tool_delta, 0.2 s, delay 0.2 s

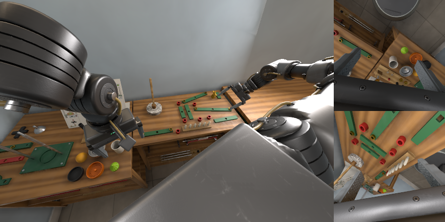R 383 513 517, -60 80 2, 67 52 -53, 110. L -137 339 151, 0 100 0, -84 0 -54, 110. Camera 691, 0 76 65, 100 0 0

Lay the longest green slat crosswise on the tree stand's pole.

R522513526510498436500 L500500500
